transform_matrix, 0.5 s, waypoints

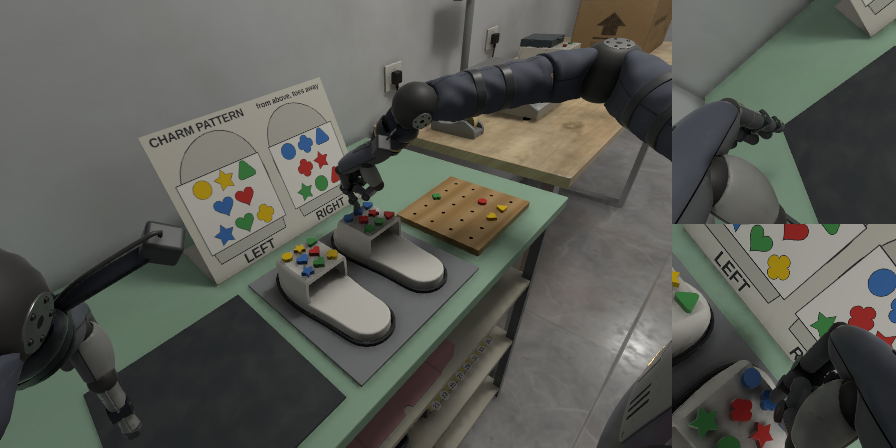R 607 -112 100, 0 0 -100, 93 36 0, 0, tips 21 44 80, 17 49 125, 6 44 74, -10 40 67, -23 38 60. L 482 356 175, 0 0 -100, -100 -2 0, 96, tips 15 12 123, 21 -103 125, 4 -106 126, -13 -107 121, -28 -104 102. Camera 158 303 491, 64 -50 -58, -67 -74 -10
right matrix: -0.363 0.932 0.003 0.607 0.932 0.363 -0.003 -0.112 -0.004 0.001 -1.000 0.100; gripper: 0.000; thumb: 0.021 0.044 0.080; index: 0.017 0.049 0.125; middle: 0.006 0.044 0.074; ring: -0.010 0.040 0.067; little: -0.023 0.038 0.060
left matrix: 0.016 -1.000 -0.002 0.482 -1.000 -0.016 -0.002 0.356 0.002 0.002 -1.000 0.175; gripper: 0.096; thumb: 0.015 0.012 0.123; index: 0.021 -0.103 0.125; middle: 0.004 -0.106 0.126; ring: -0.013 -0.107 0.121; little: -0.028 -0.104 0.102

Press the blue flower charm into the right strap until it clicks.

right matrix: -0.357 0.934 -0.004 0.607 0.934 0.357 0.003 -0.112 0.004 -0.002 -1.000 0.076; index: 0.016 0.048 0.124; middle: 0.006 0.043 0.074; little: -0.022 0.038 0.060
left matrix: 0.016 -1.000 -0.001 0.482 -1.000 -0.016 -0.002 0.356 0.002 0.002 -1.000 0.175; index: 0.021 -0.105 0.125; middle: 0.004 -0.107 0.126
